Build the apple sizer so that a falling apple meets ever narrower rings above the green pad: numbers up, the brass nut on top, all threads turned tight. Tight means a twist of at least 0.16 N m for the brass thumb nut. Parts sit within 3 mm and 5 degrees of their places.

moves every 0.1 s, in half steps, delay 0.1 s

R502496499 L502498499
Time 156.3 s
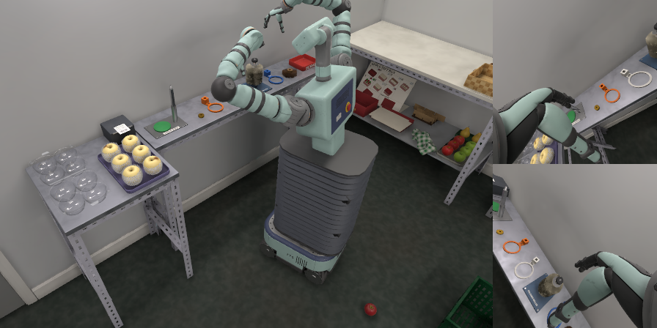C541 R538672696500600500418500557081t513490603i518589604m503590605e621652713 L490691623500600500582500443080t513510603i518411604m503410605e483666542

B505498501
B516493503
L499498503 B527487506
B530486507
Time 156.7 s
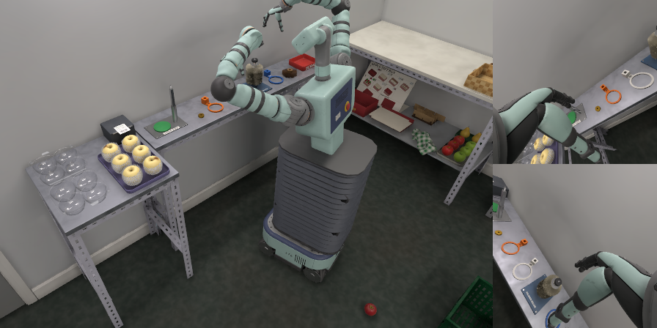C541 R535671698500600500418500557081t513490603i518589604m503590605e618652716 L488690625500600501582501443080t513510603i518411604m503410605e482666545

B524489505
R504498498
hold
hold
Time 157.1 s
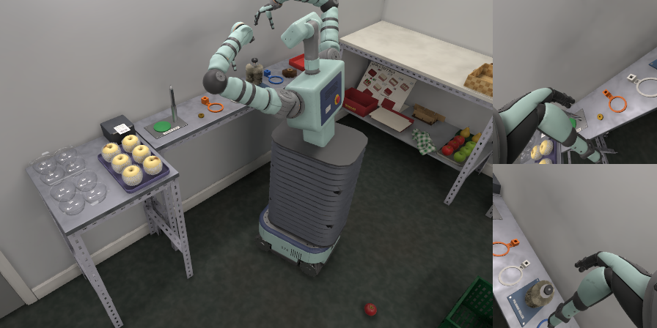C541 R527674710501600499417502556081t513490603i518589604m503590605e611653726 L481692636501600499583499444080t513510603i518411604m503410605e477666552

hold
hold
hold
hold
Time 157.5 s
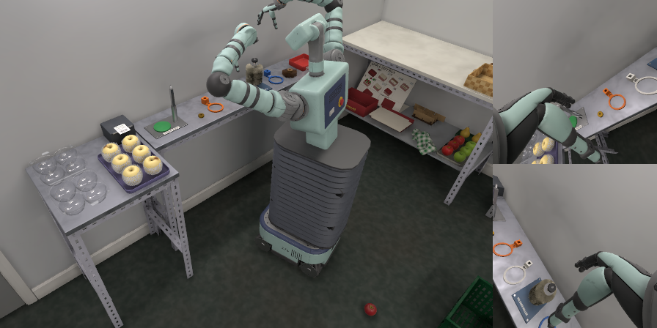C541 R529672706500600500417500556081t513490603i518589604m503590605e612652725 L483691632500600500583500444080t513510603i518411604m503410605e477666552

hold
hold
hold
L501512521t500497501i500503501m500503500
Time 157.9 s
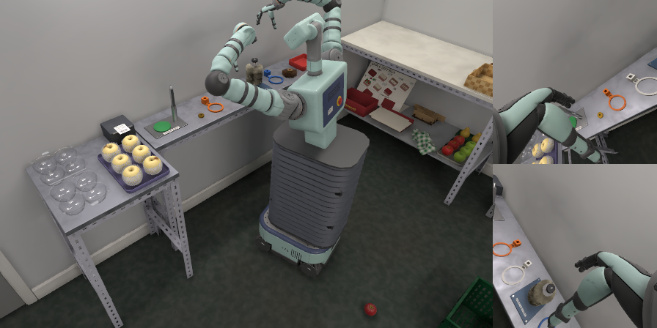C541 R529672707500600500417500556081t513490603i518589604m503590605e612652725 L483691633500600500583500444080t513510603i518411604m503410605e477666552

L495530551497500504500t500492501i500509501m500509500
L483542568490502507500t500488501i500511501m500512500
L476550576485504511500t500488500i500512500m500512500
L475558578483504515500t500494500i500503500m500502500
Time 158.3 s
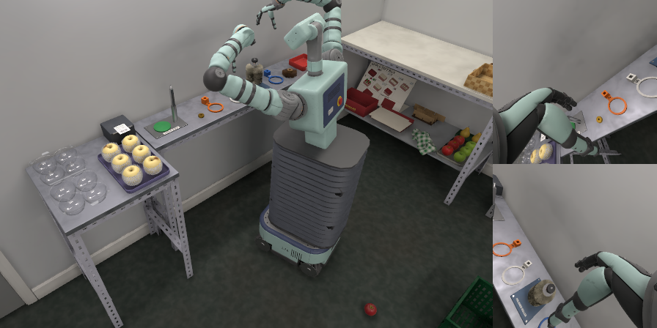C541 R528672707500600500417501556081t513490603i518589604m503590605e612652725 L480698644497600495583500443067t513501605i518421606m503420605e475667562

L474562576480504518500t500489500i500507500m500504500
L474562576478504519500t500497500i500501500
L475566578478504519500t500498500i500504500m500505500
L476570576478504519500t500491500i500505500e507554599
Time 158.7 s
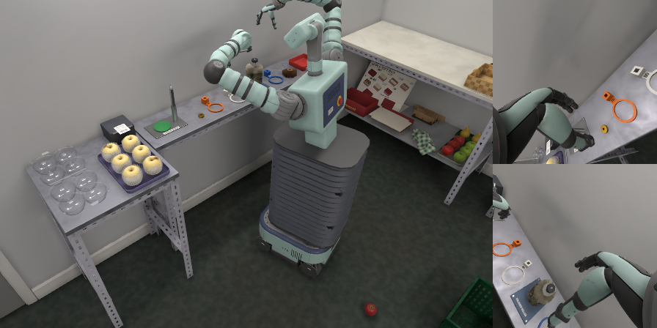C541 R529672707500600500417500556081t513490603i518589604m503590605e612652725 L474713661484596478581500441053t513492605i518427606m504425605e473672584

L476572571480504518500t501476496i500515499m500507499e511562594
L473574568480506518500t500498500i500502500m500502500e520560588
L471576565478506519500t500509500i500495500e527564585
L469578561478504519500i500492500m500498500
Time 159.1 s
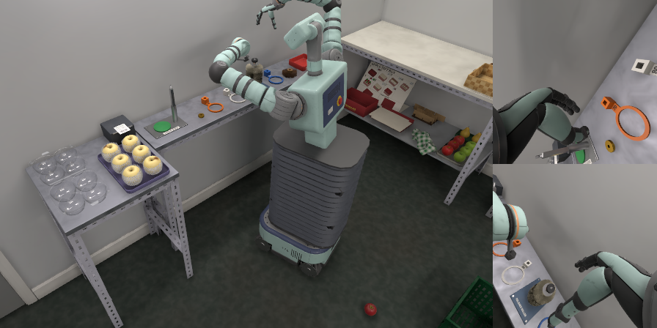C541 R529672707500600500417500556081t513490603i518589604m503590605e612652725 L467729677471588462579500439036t513481604i518435605m504430605e476683605

L468580557482504518500
L463580548486504513500m500499500
L463576538491504509500
L469560519
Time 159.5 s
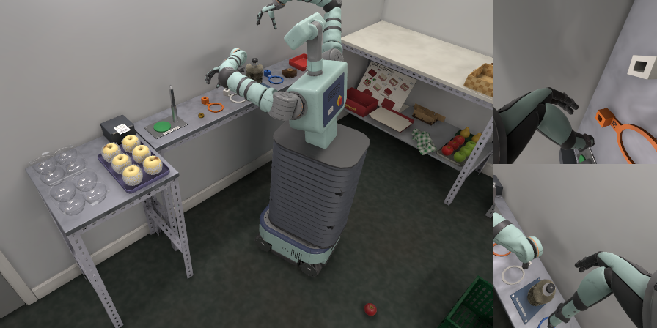C541 R529672707500600500417500556081t513490603i518589604m503590605e612652725 L459747689462578451578499437051t513492604i518429605m504429605e484698621

L477542502
L487522495
hold
hold
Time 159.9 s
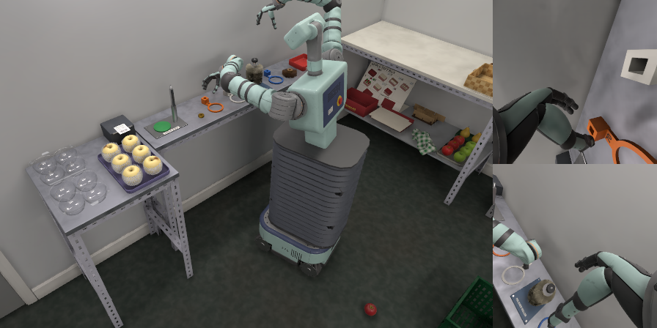C541 R529672707500600500417500556081t513490603i518589604m503590605e612652725 L455755691460578451577500437051t513493604i518429605m504428605e486705624

L501496497501500502500
hold
L500498496t500497500i500503500m500503500
L492512488t500495500i500505500m500505500
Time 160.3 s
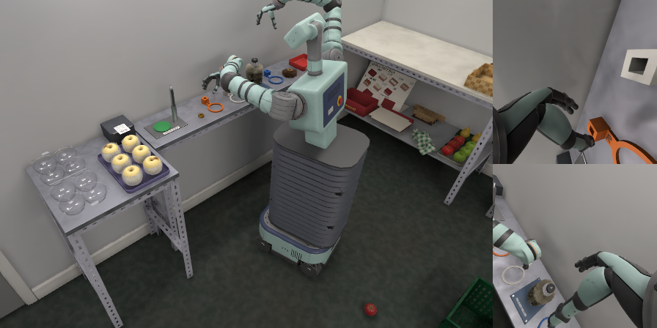C541 R529672707500600500417500556081t513490603i518589604m503590605e612652725 L455755691460578451577500437051t513493604i518429605m504428605e486706624

L484526481t500495500i500505500m500505500
L482534475t500495500i500505500m500505500
L480538472500502500500t500496500i500505500m500505500
L482532475t500496500i500505500m500505500
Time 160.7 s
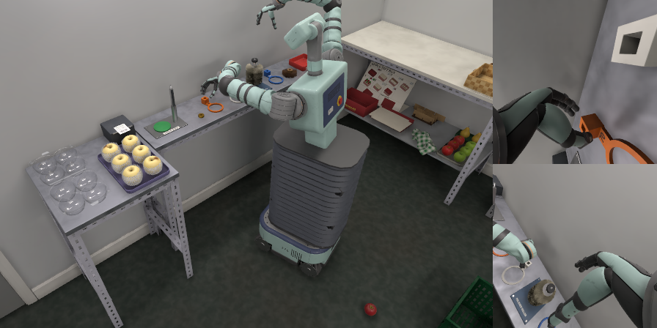C541 R529672707500600500417500556081t513490603i518589604m503590605e612652725 L451762688460578451577500436040t513487604i518435605m504434605e484708621

L490520483t500496500i500505500m500505500
L496508491t500496500i500505500m500505500
L499500494t500496500i500505500m500505500
Lt500496500i500505500m500505500
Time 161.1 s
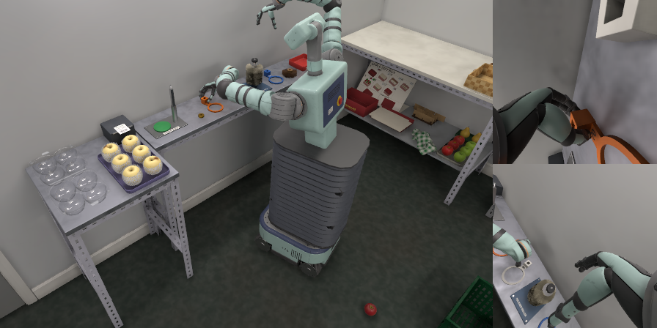C541 R529672707500600500417500556081t513490603i518589604m503590605e612652725 L449766685459577452577500436029t513483605i518441605m504441605e482711619

Lt499500500i500501500m500505500
Lt500492498i500505498m500502499
Lt502474492i499516495m500507497
Lt504460482i499525490m500512495
Lt505458479i499527488m500514494
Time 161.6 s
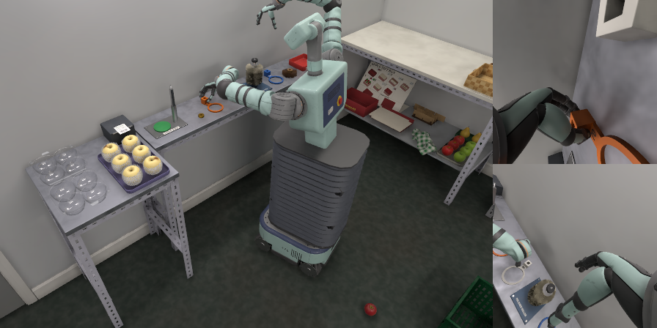C541 R529672707500600500417500556081t513490603i518589604m503590605e612652725 L449766685459578452577500436025t513481604i518444605m504443605e482711618

Li499529487m501516494
Lm501516493
hold
Lt505459478
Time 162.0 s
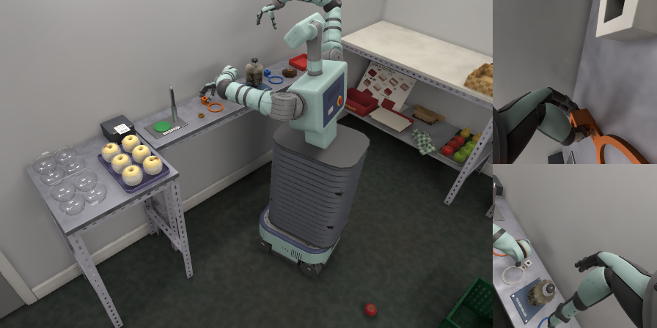C541 R529672707500600500417500556081t513490603i518589604m503590605e612652725 L449766685459578452577500436023t513480604i518444605m504443605e482711618

hold
hold
hold
L502494495
hold
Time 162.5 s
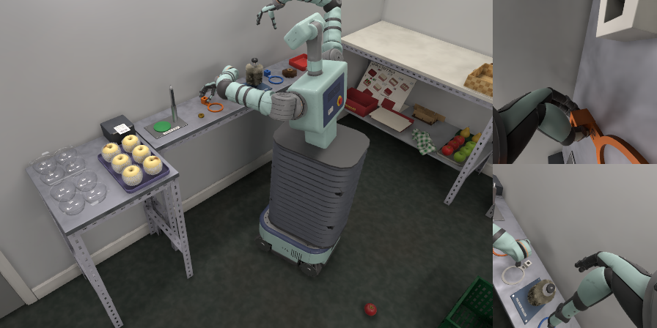C541 R529672707500600500417500556081t513490603i518589604m503590605e612652725 L449766685459578452577500436023t513480604i518444605m504443605e482711618

hold
hold
L503470496
L505442496
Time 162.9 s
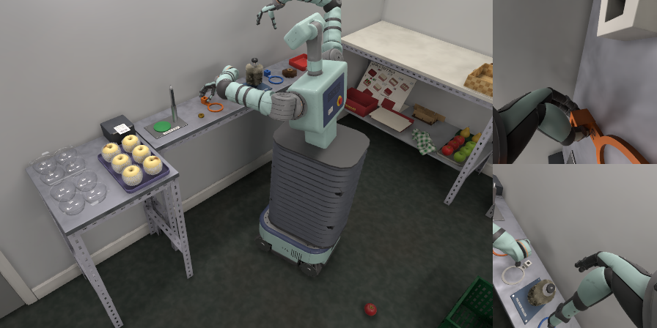C541 R529672707500600500417500556081t513490603i518589604m503590605e612652725 L449765684459578452577500436023t513480604i518444605m504443605e482711618

L507418492500508500500e484450481
L507404488500518500500e477440471
L507406486500526500500
L504416485502532499500
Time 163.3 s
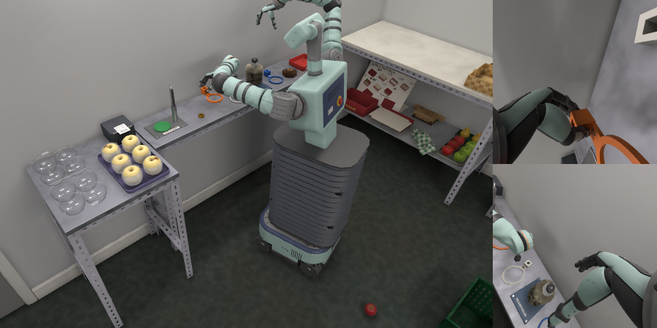C541 R529672707500600500417500556081t513490603i518589604m503590605e612652725 L450747683455578456570501429023t513480604i518444605m504443605e478701614

L501426484499536498500
L501434484499536498500
L499438485500536500500
L496438482500536500500
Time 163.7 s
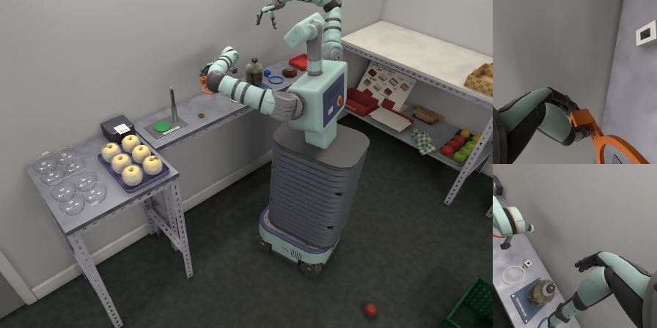C541 R529672707500600500417500556081t513490603i518589604m503590605e612652725 L450732681445578470549500413023t513480604i518444605m504443605e472693602

L492438479502536499500
L490440478502536499500
L486442476500536500500
L483444473500536500500
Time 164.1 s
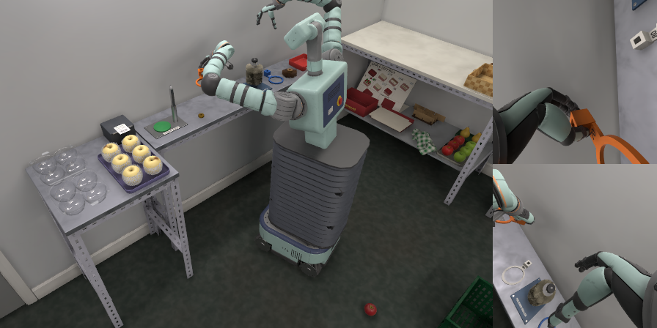C541 R529672707500600500417500556081t513490603i518589604m503590605e612652725 L448719677439578487522501402023t513480604i518444605m504443605e469689589

L479448470500536500500
L476450469500536500500
L473452466500536500500
L471456463500536500500
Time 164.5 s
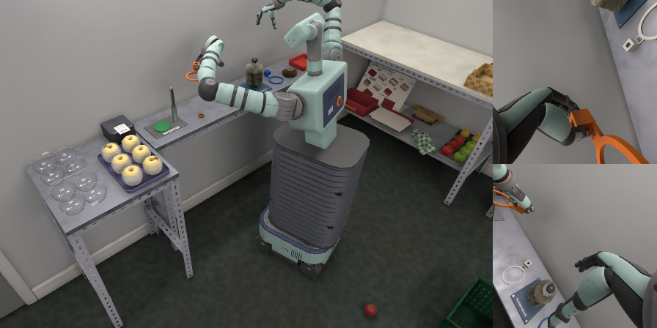C541 R529672707500600500417500556081t513490603i518589604m503590605e612652725 L443708672438578504494501400023t513480604i518444605m504443605e467687576

L468462460500536500500
L464468457500538500500
L462474454500538500500
L462480452500536500500
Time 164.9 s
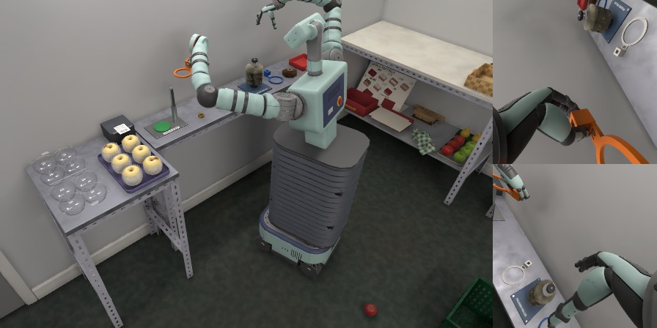C541 R529672707500600500417500556081t513490603i518589604m503590605e612652725 L435701663442578522466502406023t513480604i518444605m504443605e467688566

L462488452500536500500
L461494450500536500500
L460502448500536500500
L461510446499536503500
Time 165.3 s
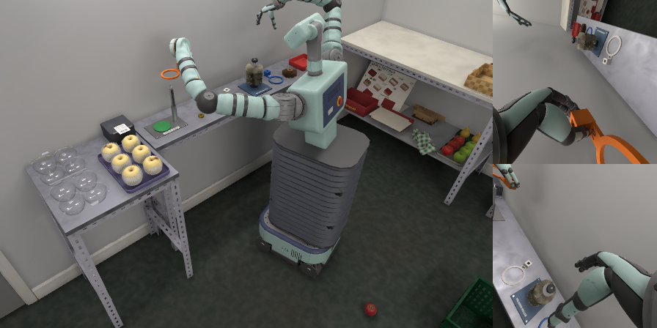C541 R529672707500600500417500556081t513490603i518589604m503590605e612652725 L426699653451579537442502419023t513480604i518444605m504443605e466692562

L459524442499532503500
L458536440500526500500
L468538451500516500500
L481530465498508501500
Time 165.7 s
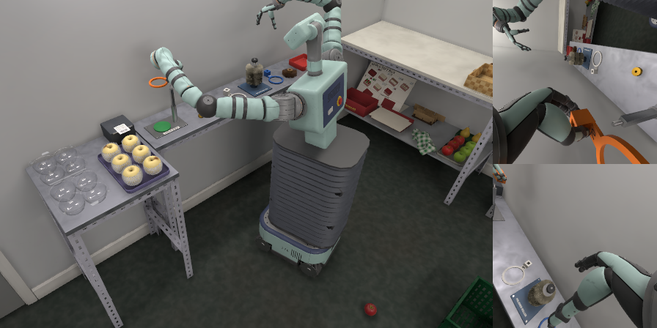C541 R529672707500600500417500556081t513490603i518589604m503590605e612652725 L417706641460578548425503434023t513480604i518444605m504443605e466697562

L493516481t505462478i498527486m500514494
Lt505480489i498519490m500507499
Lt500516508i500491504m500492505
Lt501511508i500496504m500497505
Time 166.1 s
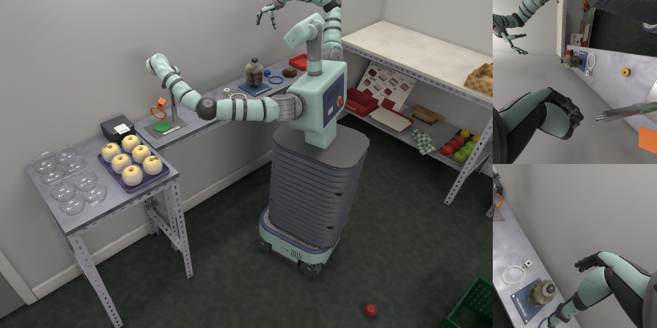C541 R529672706500600500417500556081t513490603i518589604m503590605e612652725 L415709637461578549424502436000t512457598i518457602m503456601e466699561

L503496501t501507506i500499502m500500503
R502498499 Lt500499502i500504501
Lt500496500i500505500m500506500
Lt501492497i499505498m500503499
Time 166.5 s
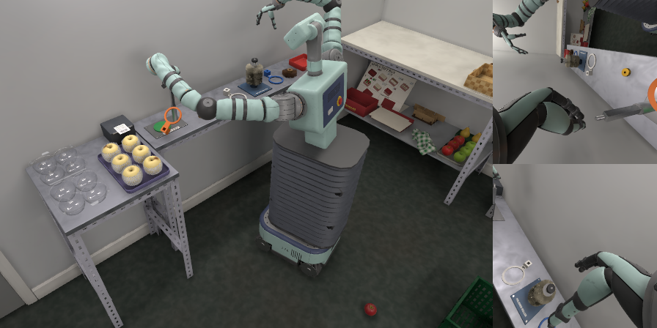C541 R529672707500600500417500556081t513490603i518589604m503590605e612652725 L415709638461578548424502435000t513465605i518454606m503455605e466699561

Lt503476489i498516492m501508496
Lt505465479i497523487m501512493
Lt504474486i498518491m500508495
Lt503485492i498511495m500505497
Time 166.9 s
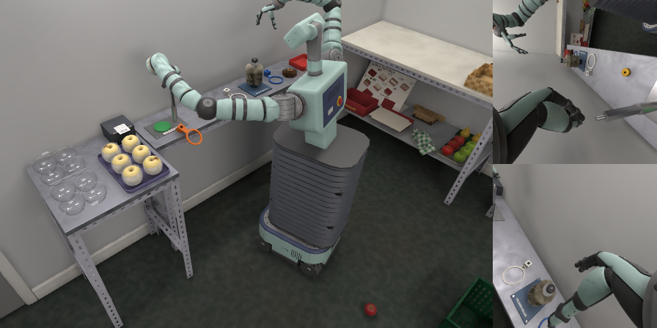C541 R529672707500600500417500556081t513490603i518589604m503590605e612652725 L415709638461578548424502435000t511457602i518459604m504458604e466699561

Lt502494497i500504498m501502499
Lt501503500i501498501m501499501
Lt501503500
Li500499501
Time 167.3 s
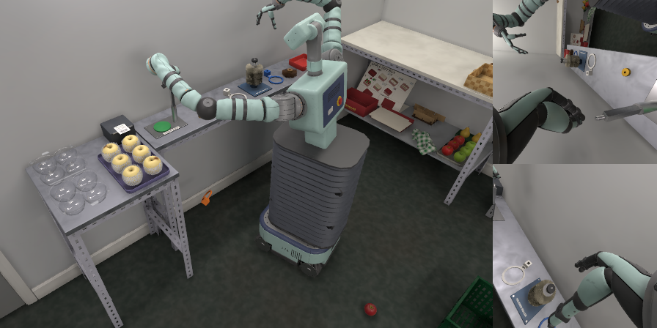C541 R529672707500600500417500556081t513490603i518589604m503590605e612652725 L415709638461578548424502435000t511459602i519457605m503457605e466699561

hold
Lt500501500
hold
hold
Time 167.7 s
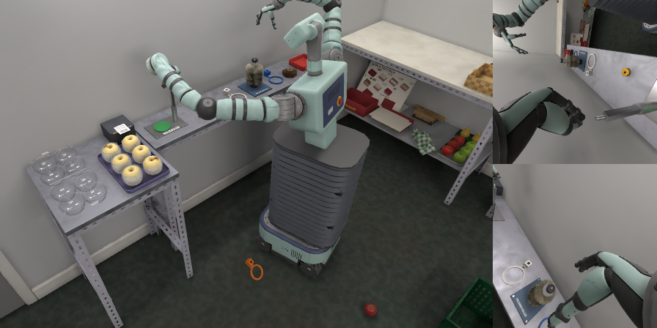C541 R529672707500600500417500556081t513490603i518589604m503590605e612652725 L415709638461578548424502435000t511460602i519456606m503457605e466699561

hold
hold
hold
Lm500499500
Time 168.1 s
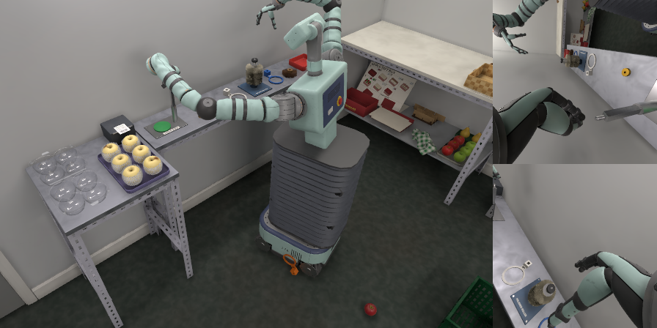C541 R529672707500600500417500556081t513490603i518589604m503590605e612652725 L415709638461578548424502435000t511461602i519456606m503457605e466699561

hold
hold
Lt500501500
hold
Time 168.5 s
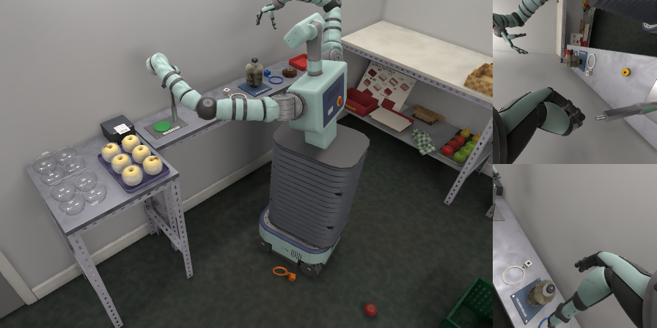C541 R529672707500600500417500556081t513490603i518589604m503590605e612652725 L415709638461578548424502435000t511461602i519456606m503457605e466699561

hold
hold
L521496479t500502501i501499500m499498501
L539496457497498499500t500513502i501490501m499489502
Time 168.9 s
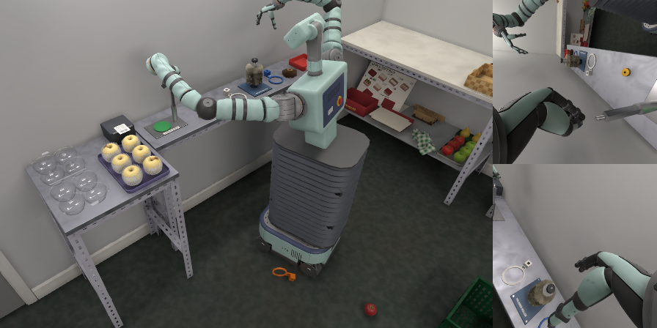C541 R529672707500600500417500556081t513490603i518589604m503590605e612652725 L416709637461578548424502435000t511461602i519456606m503457605e466699561

L546496447490490494500t500527502i502477502m499478502
L547494449481480489500t500531501i500475500m500474500
L544494457478476486500i498481499m501481499
L537494465475476485500t500512500
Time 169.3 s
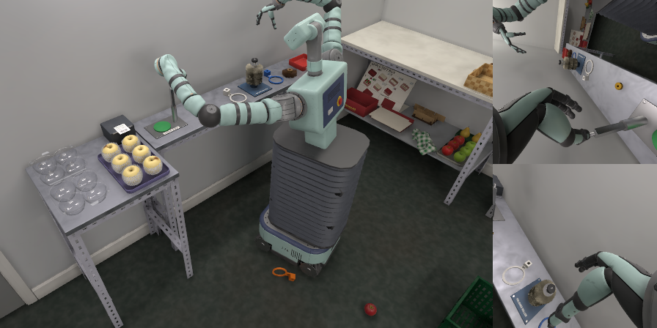C541 R529672706500600500417500556081t513490603i518589604m503590605e612652725 L425709626460584536431499427040t511487604i520434607m502434606e469698547

L534494468475476485500t501504500
L531496468475474485500i499499499
L532496465475474485500
R504496498 L533494467475476485500t501499500
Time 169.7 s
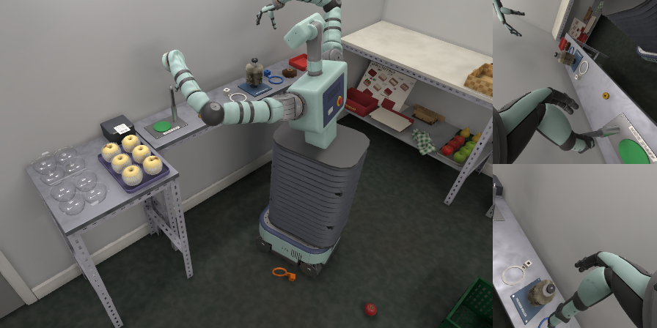C541 R529672707500600500417501556081t513490603i518589604m503590605e612652725 L432709618466593512446491416053t512494604i518428606m503428606e472692541

L533494467475476485500
L531496468475474485500
L531496468475474485500
L531496468476476487500
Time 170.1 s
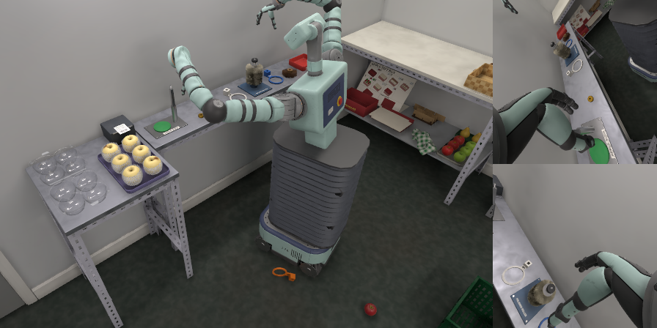C541 R529672707500600500417500556081t513490603i518589604m503590605e612652725 L439709610476596488462480410052t513493604i518428605m503428606e475687538

L533496467478476486500
L534496464479478488500
L534496464484484490500
L530496466490490494500
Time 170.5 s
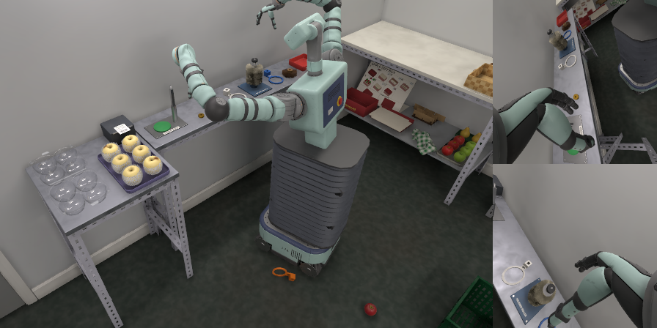C541 R529672707500600500417500556081t513490603i518589604m503590605e612652725 L446709602489595470475468409052t513493604i518428605m503428606e477683536

L519496480
L508496494
hold
hold
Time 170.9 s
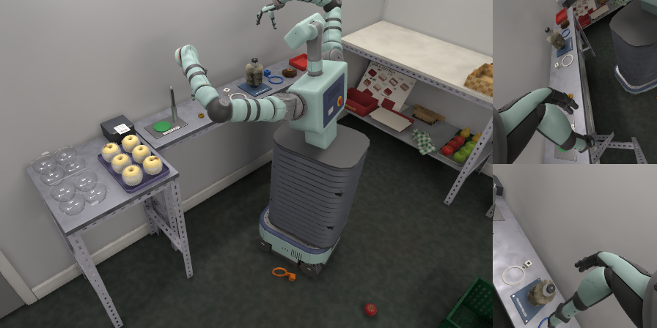C541 R529672706500600500417500556081t513490603i518589604m503590605e612652725 L450708598491594467477466409052t513493604i518428605m503428606e480682532

hold
hold
L504496500
hold
hold
